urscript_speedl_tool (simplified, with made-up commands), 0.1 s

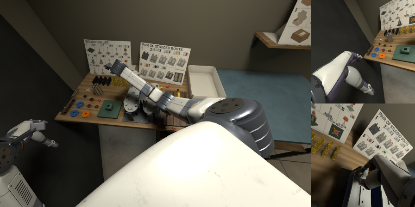R -168 535 578, 2 100 -1, 37 0 93, 11, tips 14 29 124, 15 65 126, 7 44 67, -10 41 60, -22 40 54. L -437 417 146, -4 98 20, 69 18 -70, 96, tips 15 12 123, 21 -106 124, 4 -106 125, -13 -107 122, -28 -104 102. Base. Head -40 54. Camera 670, 0 81 58, 100 0 0

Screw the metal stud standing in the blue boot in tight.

right: speedl(in_tool([0.000, 0.000, 0.000, -0.02, 0.01, -2.04]), a=5)
right: rq_move(226)
right: set_thumb([0.000, 0.000, 0.000])
right: set_index([0.000, 0.000, 0.000])
right: set_middle([0.000, 0.000, 0.000])
right: set_ring([0.000, 0.000, 0.000])
right: set_little([0.000, 0.000, 0.000])
left: speedl(in_tool([0.000, 0.000, 0.000, 0.00, 0.00, 0.00]), a=5)
left: rq_move(0)
left: set_thumb([0.000, 0.000, 0.000])
left: set_index([0.000, 0.000, 0.000])
left: set_middle([0.000, 0.000, 0.000])
left: set_ring([0.000, 0.000, 0.000])
left: set_little([0.000, 0.000, 0.000])
set_base([0.000, 0.000, 0.00])
set_head([0.00, 0.00])
